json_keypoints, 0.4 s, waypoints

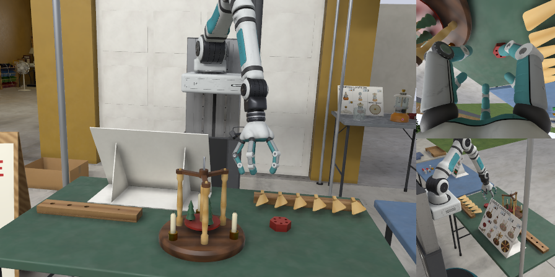R 601 237 183, 28 11 -95, -1 99 12, 85, tips 0 -51 146, 48 -15 147, 30 41 147, -30 41 147, -48 -15 147. Base. Camera 1734 235 529, -97 -14 -22, -15 99 3
{"arm": {"points": [567.6, 223.8, 297.0, 601.5, 185.0, 176.5, 600.4, 289.8, 188.6], "thumb": [0.0, -50.6, 146.4], "index": [47.9, -15.3, 147.0], "middle": [30.1, 41.2, 146.5], "ring": [-29.5, 41.1, 146.7], "little": [-48.0, -15.4, 147.1]}, "base": [0.0, 0.0, 0.000]}

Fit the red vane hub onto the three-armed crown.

{"arm": {"points": [610.2, 316.7, 188.0, 619.8, 264.4, 68.1, 601.9, 368.8, 67.9], "thumb": [0.0, -50.8, 146.4], "index": [48.3, -15.3, 147.0], "middle": [30.3, 41.4, 146.6], "ring": [-29.7, 41.5, 146.8], "little": [-48.3, -15.4, 147.1]}, "base": [0.2, 0.2, 0.000]}
